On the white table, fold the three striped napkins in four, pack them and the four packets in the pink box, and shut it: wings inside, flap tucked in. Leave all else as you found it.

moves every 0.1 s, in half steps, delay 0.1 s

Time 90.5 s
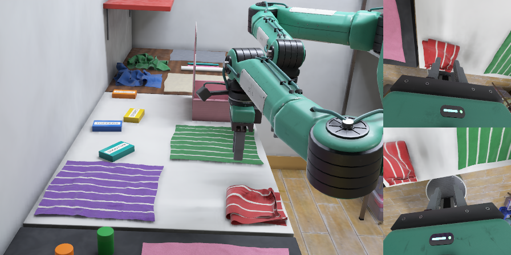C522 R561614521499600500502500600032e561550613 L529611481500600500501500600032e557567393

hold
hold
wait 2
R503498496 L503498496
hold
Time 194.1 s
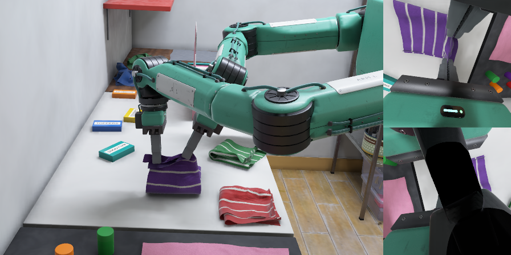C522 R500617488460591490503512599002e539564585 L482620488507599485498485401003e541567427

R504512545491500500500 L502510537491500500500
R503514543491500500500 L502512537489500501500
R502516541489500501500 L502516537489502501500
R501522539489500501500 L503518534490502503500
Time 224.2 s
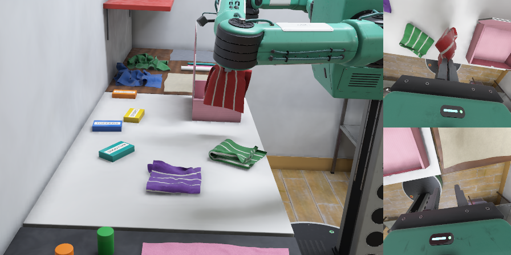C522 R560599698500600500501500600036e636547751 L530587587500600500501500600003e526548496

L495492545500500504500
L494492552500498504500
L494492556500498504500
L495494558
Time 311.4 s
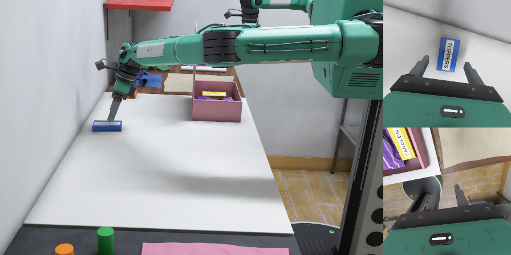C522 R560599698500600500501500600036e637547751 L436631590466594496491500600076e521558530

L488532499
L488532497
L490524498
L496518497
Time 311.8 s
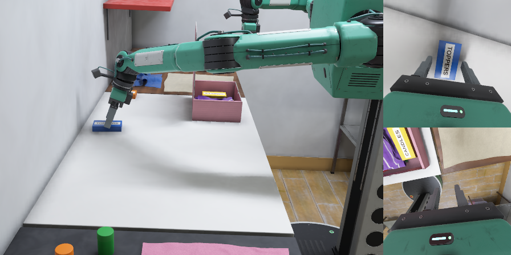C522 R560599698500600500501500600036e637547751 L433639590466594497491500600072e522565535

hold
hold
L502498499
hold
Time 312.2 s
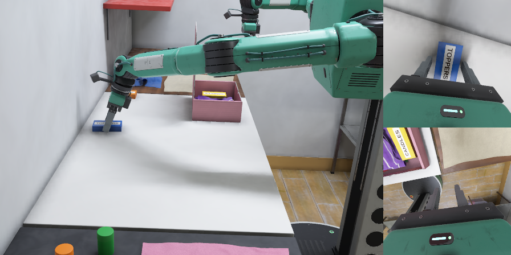C522 R560599698500600500501500600036e637547751 L432641590466594497491500600072e523566536

hold
L504496498500500500497
hold
L503498496500500500497
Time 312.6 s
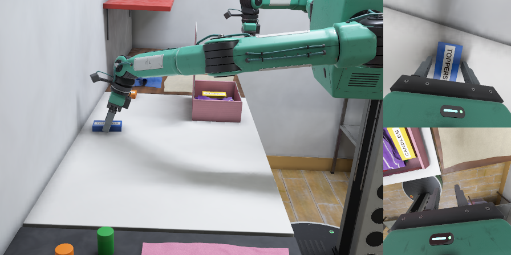C522 R560599698500600500501500600036e637547751 L432641590466594497491500600069e523566536

hold
L502498499500500500497
hold
L504498498500500500497
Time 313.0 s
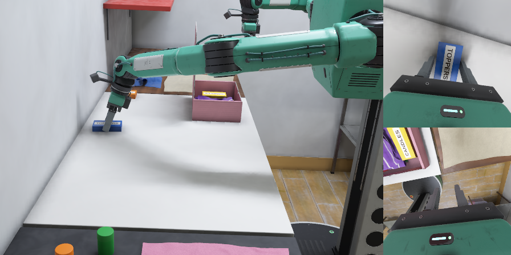C522 R560599698500600500501500600036e637547751 L432641590466594496491500600063e523566536

hold
L503498496501500502497
hold
L502496499500500500497
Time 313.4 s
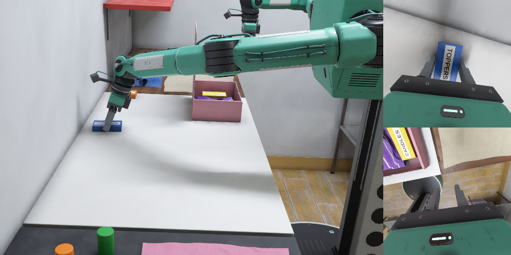C522 R560599698500600500501500600036e637547751 L432641590465594497490500600057e523566536

hold
L504498498500500500497
hold
L503496496500500500497
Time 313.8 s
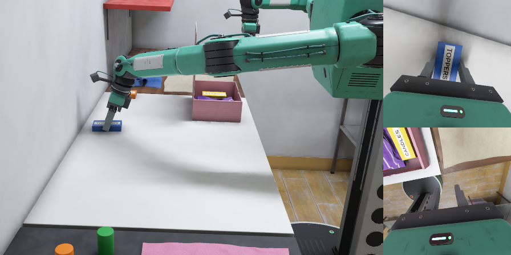C522 R560599698500600500501500600036e637547751 L432641590466594496490500600054e523566536

hold
L503498501500500500497
hold
L504498498
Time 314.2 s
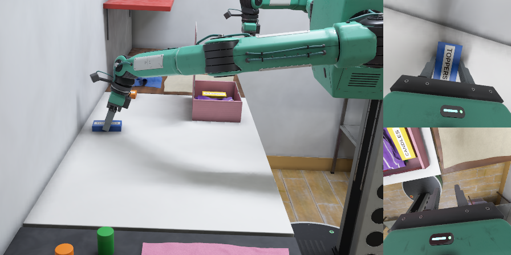C522 R560599698500600500501500600036e637547751 L432641590466594496490500600054e523566537

L503494496
L505486496
L508478498
L513466498e497474486
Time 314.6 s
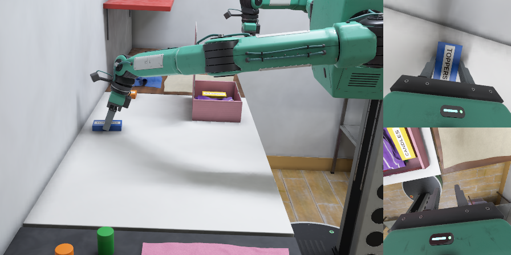C522 R560599698500600500501500600036e637547751 L432640590466594496491501600054e522564535

L520456495502498499500e493466477
L530446488
L542446482
L556448468
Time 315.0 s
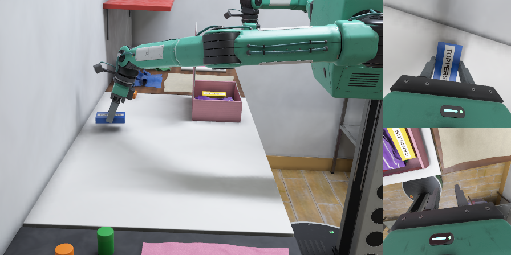C522 R560599698500600500501500600036e637547751 L437630589466594497490500599054e521556525

L569452460
Re496500500 L576462450e512458410
L577472444e516462414
L578480442e522470413
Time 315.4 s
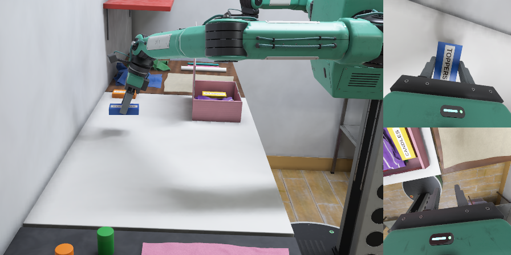C522 R560599698500600500501500600036e637547751 L451621580465594497490500599054e523546505

L581484443
L586486453
L591484467
L594484483501504497500e520482455
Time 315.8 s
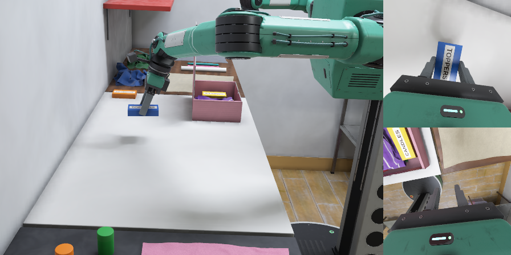C522 R560599698500600500501500600036e637547751 L466618570465594497490500599054e527543492

L595482494499506498500e516482465
L597484497500508500500e515484472
L598486499500508500500e515486475
L598486499499506498500e512488479
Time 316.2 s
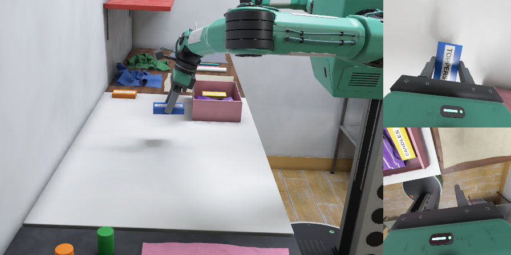C522 R560599698500600500501500600036e637547751 L489615568465594498495500600054e533538482

L597486502501506497500e509490487
L597490508501506497500e505492491
L595492516500504500500e496494506
L586494534e483496533
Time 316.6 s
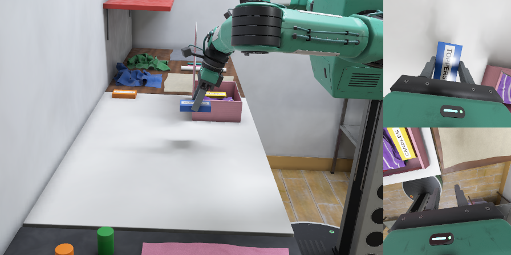C522 R560599698500600500501500600036e637547751 L510612569466594500499499600054e533536480

L579496553e471498559
L566496568e465500579
L556496577e464502591
L539496584e468504598
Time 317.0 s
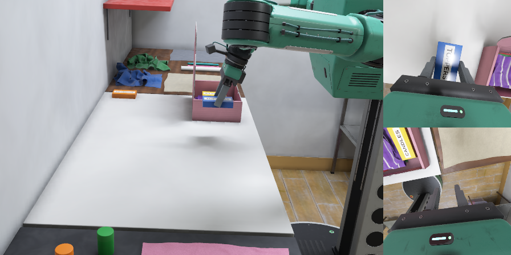C522 R560599698500600500501500600036e636547751 L524611579465594500499500600054e529536491

L521498590e472506598
L507500592e478510597
L501500593e485508596
L497502595e490506594
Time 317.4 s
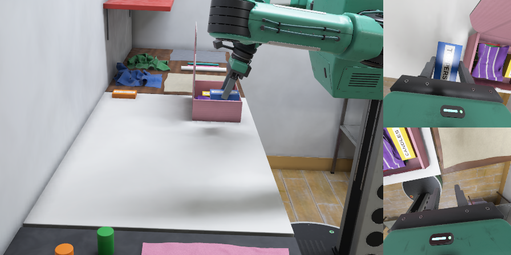C522 R560599698500600500501500600036e636547751 L529611599465594500499500600054e523537513

L497504595
L496506593
L496508591
L491520587
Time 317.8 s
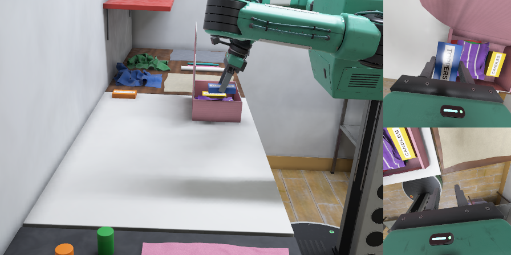C522 R560599698500600500501500600036e636547751 L528613622466594500499500600054e522541538

L489534579e510528580
L489550554e508532558
Re498500501 L490558529e506536530
L493556508e501536515
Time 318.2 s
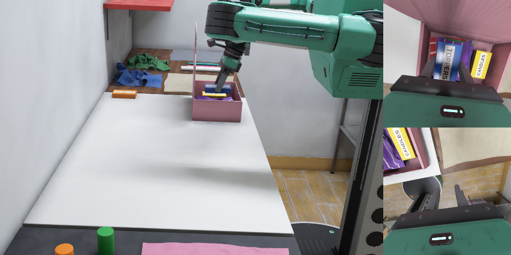C522 R560599698500600500501500600036e636546751 L526620636466594499499500600054e523545549

L496548500e503530510
L499534498
L503526496
L504512498
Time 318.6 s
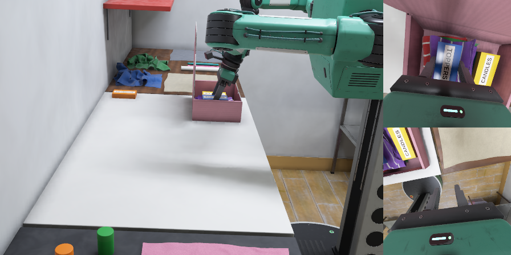C522 R560599698500600500501500600036e636547751 L524631638466594500499500600054e524551551

L502502499
hold
L501498497
L501500497
L501506497500502500500
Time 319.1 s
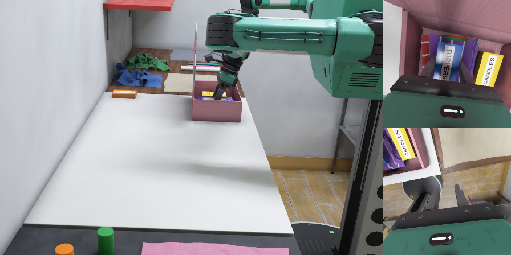C522 R560599698500600500501500600036e636547751 L525632638466594500499500600054e524553552

L501512497
L501508497
hold
hold
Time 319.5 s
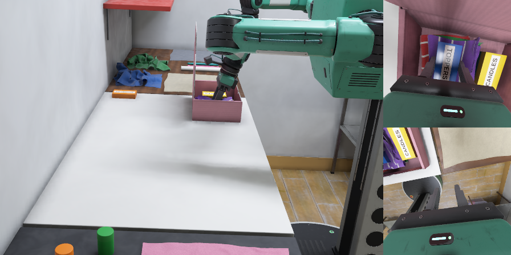C522 R560599698500600500501500600036e636547751 L524634638466594500500500600054e524554551

hold
hold
L501498497500500500512
hold
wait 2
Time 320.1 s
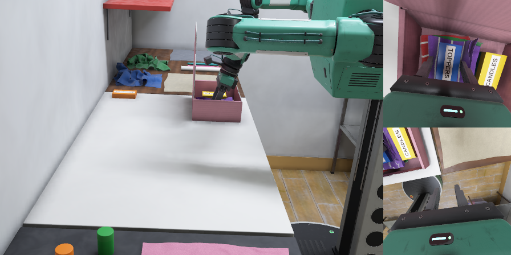C522 R560599698500600500501500600036e636547751 L524634638466594500500500600066e524554551

hold
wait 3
L506484499
L508468498
L512450497
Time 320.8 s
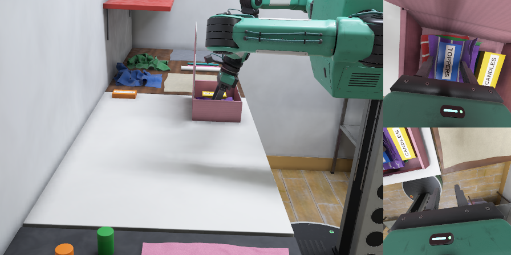C522 R560599698500600500501500600036e636547751 L525631638466594500500500600066e524552551

L514438491e498460492
L515426472
L515424448
L513446422
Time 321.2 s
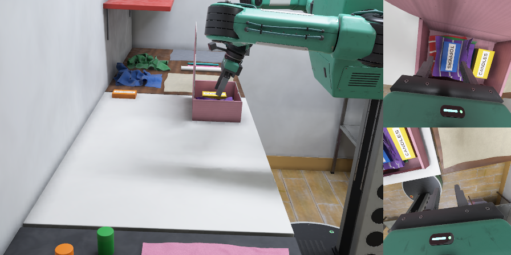C522 R560599698500600500501500600036e636547751 L528619634466594500500500600066e523545548

L510472406
L507486396e496482409
L506492395e500480404
L506496395
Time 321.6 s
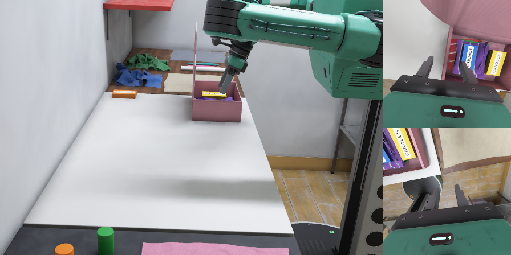C522 R560599698500600500501500600036e636547751 L529613614465594501500499600066e521539530

L505496395
L500498395497496499500
L494500396497492499500e521492405
L479504401500488500500e526494403
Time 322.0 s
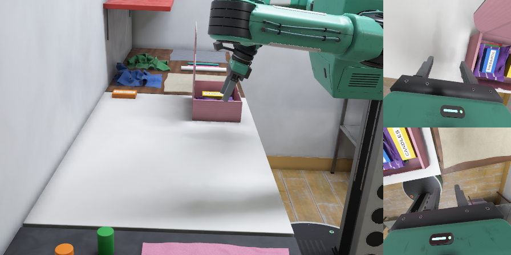C522 R560599698500600500501500600036e636547751 L529612592466594499498500600066e523538508

L463504407500484500500e530500407
L450508411500484500500e533502413
L441508415500486500500
L436510418500484500500
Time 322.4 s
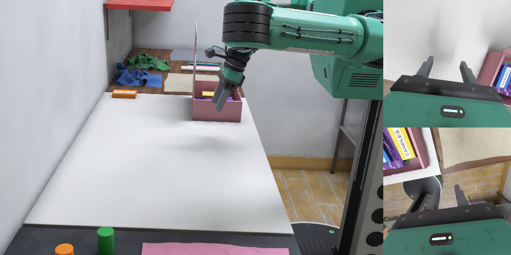C522 R560599698500600500501500600036e636547751 L520614572466594496488499599066e530537488

L435512421498484501500
L430510425498484501500
L427510429500484500500e526504458
L425512432500484500500e521502470
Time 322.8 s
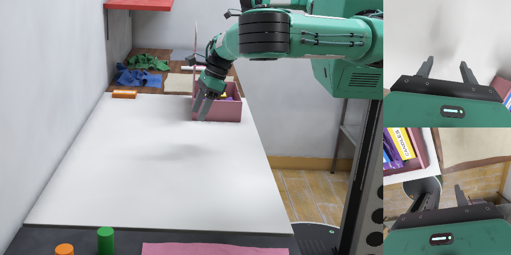C522 R560599698500600500501500600036e637547751 L505616556467594492476500597066e537539474

L420512437501484502500
L418512442501484502500
L418514446498484501500
L426512458498488501500
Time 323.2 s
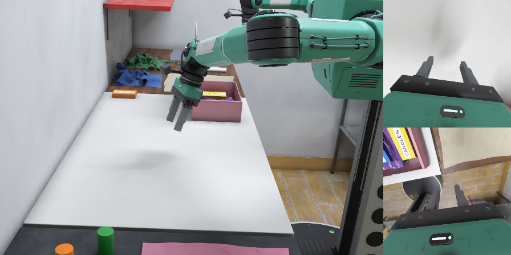C522 R560599698500600500501500600036e637547751 L487619543468594488465500594066e541541468

L438510468501490502500e492504511
L454506478501492502500
L468504484501494502500
L485502492
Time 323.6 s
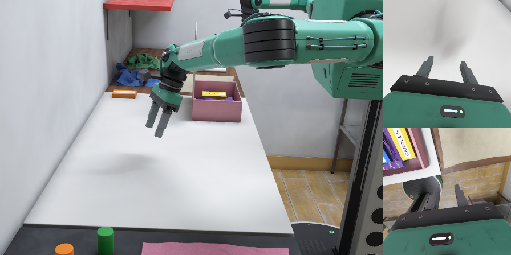C522 R560599698500600500501500600036e637547751 L475622537469594486458500591066e539542469

L496498495
L502498499
hold
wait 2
B502500496
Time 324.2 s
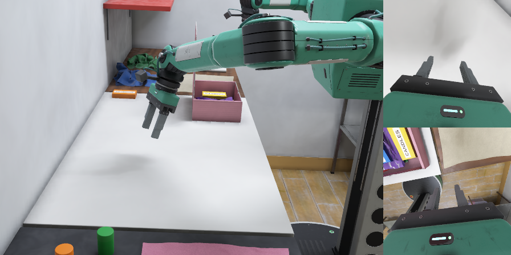C522 R560599698500600500501500600036e637547751 L473622536469594486457500591066e539543470

B506499486
B511498470
B517497455
B522496443
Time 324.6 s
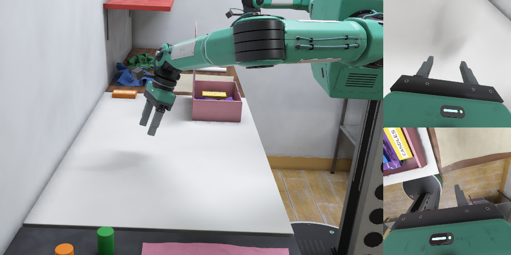C522 R563598701500600500506500600036e641547752 L469622544468594487462499592066e532543475

B525495435
B527495430
B527495429
B526495432
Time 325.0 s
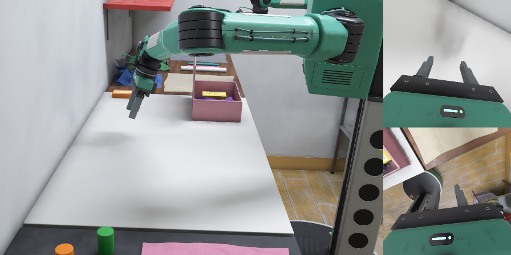C522 R575599716500600500524500597036e661547751 L453622579466594493480500598066e502543499

B523496439
B520497448
B514498462
L502498495500500500500 B508498477
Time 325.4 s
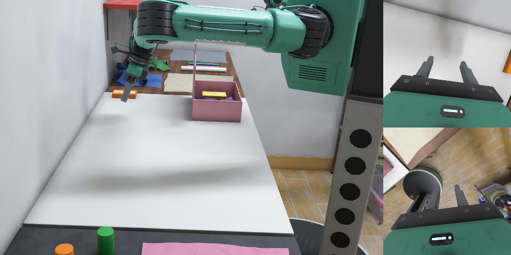C522 R589599729500600499542500591036e681547746 L444622616466594499498500600066e478543528

hold
hold
hold
hold
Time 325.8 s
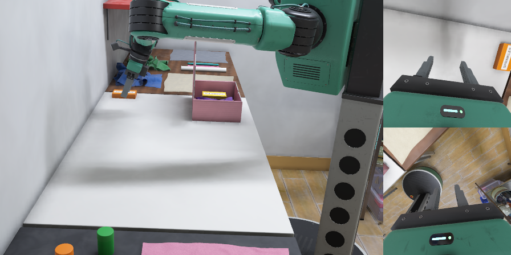C522 R593599731500600500545500589036e685547745 L444622624466594501502500600066e473543535

hold
L500498500
hold
hold
